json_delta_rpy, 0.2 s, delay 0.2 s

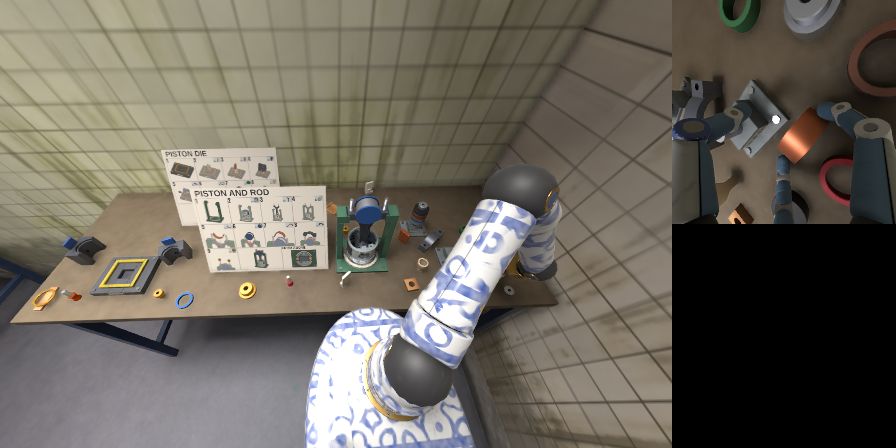R 374 -373 29, 50 5 -87, -86 -9 -50, 85, tips 0 -50 147, 44 25 147, -44 25 147. Base. Camera 16 144 752, 63 -5 -77, -8 -100 0

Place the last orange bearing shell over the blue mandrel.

{"arm": {"position": {"x": -1.5, "y": 0.1, "z": 9.0}, "rotation": {"roll": -0.2, "pitch": -2.0, "yaw": 0.0}}}
